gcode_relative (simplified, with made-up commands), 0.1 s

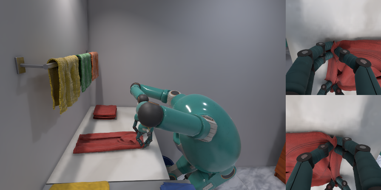R 369 -78 800, 5 5 -100, -99 -10 -6, 0, tips 0 -7 146, 12 8 147, -12 8 147. L 354 55 801, 5 -5 -100, 100 8 5, 0, tips 0 10 146, 12 -7 147, -12 -6 147. Base. Camera 474 868 1356, -11 -95 -29, -99 10 6

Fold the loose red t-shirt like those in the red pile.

G4 P0
